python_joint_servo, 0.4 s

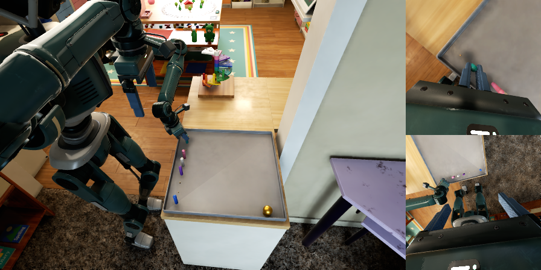R joints 129 38 -93 114 -53 97 -103, 332 -120 469, 0 0 -100, 0 -100 0, 110. L joints 65 29 -110 116 -142 87 130, 353 119 57, 32 19 -93, 50 -86 -1, 12. Torso joints 456. Base. Camera 531 -546 801, -10 67 -74, 99 10 -4
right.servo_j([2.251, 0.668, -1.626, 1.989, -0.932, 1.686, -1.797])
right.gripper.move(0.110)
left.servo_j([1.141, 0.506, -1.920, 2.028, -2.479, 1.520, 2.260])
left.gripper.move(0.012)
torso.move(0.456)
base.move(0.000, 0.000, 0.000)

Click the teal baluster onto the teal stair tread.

left.servo_j([1.253, 0.566, -1.821, 2.181, -2.334, 1.634, 2.242])
left.gripper.move(0.000)
